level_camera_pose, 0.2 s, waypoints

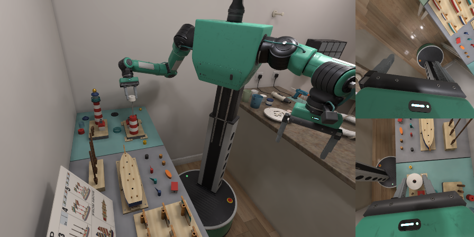R -249 497 1080, 24 84 -49, -89 0 -45, 42. L 393 331 453, 0 100 0, -82 0 57, 110. Base. Camera 782, 4 50 86, 100 -7 0
R438624520524584451411500455042 L598583363500600500418500557110 B500500500

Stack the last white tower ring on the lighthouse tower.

R438627520521584450408499460036
